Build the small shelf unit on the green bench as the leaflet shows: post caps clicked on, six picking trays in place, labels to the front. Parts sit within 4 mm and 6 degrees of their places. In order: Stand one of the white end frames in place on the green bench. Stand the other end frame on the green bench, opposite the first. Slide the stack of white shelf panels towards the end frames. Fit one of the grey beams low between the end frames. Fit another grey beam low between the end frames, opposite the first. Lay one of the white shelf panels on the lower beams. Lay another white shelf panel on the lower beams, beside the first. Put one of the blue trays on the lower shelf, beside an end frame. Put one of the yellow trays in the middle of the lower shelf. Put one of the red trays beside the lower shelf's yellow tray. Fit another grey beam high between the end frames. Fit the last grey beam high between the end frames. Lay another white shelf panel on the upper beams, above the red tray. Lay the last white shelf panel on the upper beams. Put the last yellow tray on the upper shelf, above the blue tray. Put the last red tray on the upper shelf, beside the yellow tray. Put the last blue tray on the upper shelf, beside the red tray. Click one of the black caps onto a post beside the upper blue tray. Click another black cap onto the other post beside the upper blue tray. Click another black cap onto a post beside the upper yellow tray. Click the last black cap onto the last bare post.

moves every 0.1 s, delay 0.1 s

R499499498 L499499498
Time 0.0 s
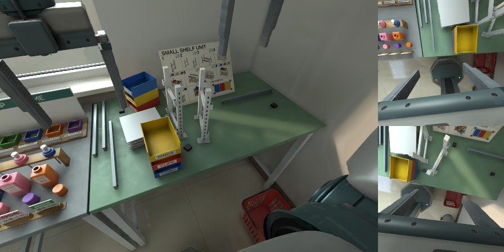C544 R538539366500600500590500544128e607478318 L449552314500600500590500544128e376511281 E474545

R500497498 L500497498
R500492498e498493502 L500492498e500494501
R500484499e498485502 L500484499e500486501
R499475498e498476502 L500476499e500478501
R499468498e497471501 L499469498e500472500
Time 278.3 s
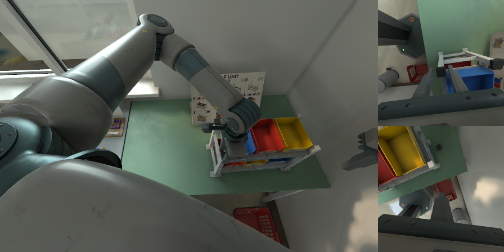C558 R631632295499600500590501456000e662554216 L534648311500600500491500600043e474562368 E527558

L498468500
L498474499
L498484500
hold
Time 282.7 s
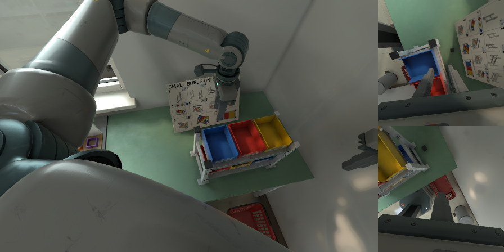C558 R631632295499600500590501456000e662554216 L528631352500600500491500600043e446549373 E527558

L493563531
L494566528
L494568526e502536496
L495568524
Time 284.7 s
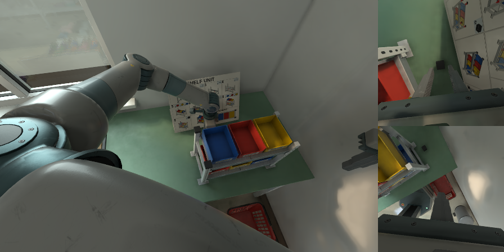C558 R631632294499600500590501456000e662554215 L525707369500600500491500600043e455592362 E527558

L499523499
L499522499
L499518500
L499511499
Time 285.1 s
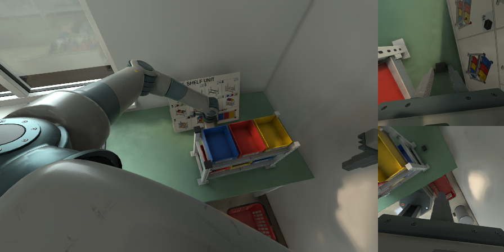C558 R631632294499600500590501456000e662554215 L525714369500600500490500600043e457596360 E527558

hold
hold
L498500499500500499460
L498499499500500500460
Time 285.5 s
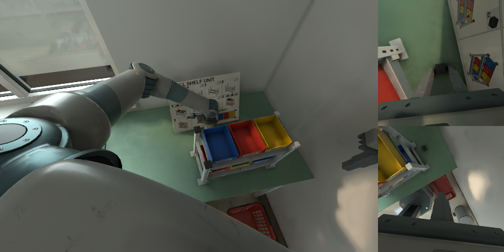C558 R631632294499600500590501456000e662554215 L525716369500600500490500600043e457597360 E527558

L499499499500500500460
L499499499500500500490
L499498500500500500490
L499494500500500500490
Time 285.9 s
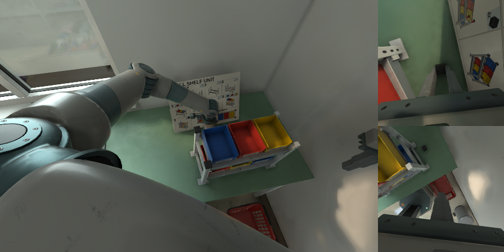C558 R631632294499600500590501456000e662554215 L525716369500600500490500600027e457597360 E527558

L499489500
L499481500
L499475500
L499475499
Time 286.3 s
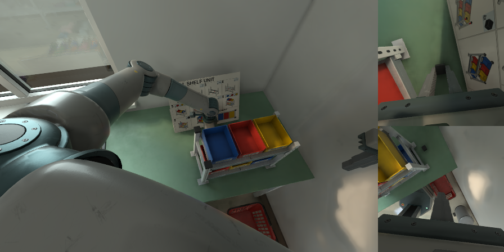C558 R631632294499600500590501456000e662554215 L525711369500600500490500600027e455594361 E527558

L499479499
L498487499
hold
L499497499
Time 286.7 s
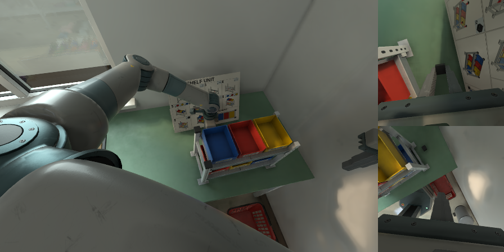C558 R631632294499600500590501456000e662554215 L525706369500600500490500600027e454591363 E527558

hold
hold
hold
L499490500
L499480500
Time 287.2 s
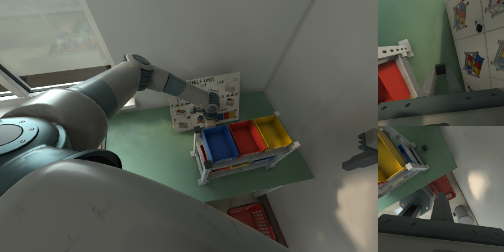C558 R631632294499600500590501456000e662554215 L525705369500600500490500600027e454591363 E527558

L500462500e494476510
L502447499e493468513
L509437498500499500500e497464513
L517434497e506463512
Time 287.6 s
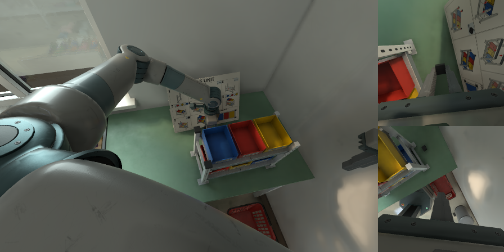C558 R631632294499600500590501456000e662554215 L526691369500600500490500600027e451582366 E527558

L528436497500498500500
L536439496
L543443496500498500500
L546445495500498500500
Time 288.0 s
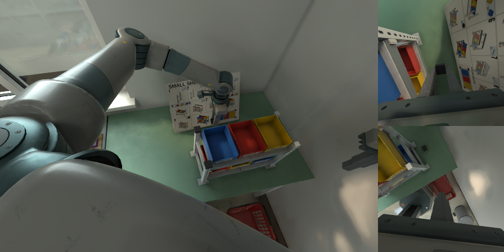C558 R631632294499600500590501456000e662554215 L537671368500600501488500599027e457571369 E527558

L548447495500497500500
L549448495
L550449495500497500500
L552451495
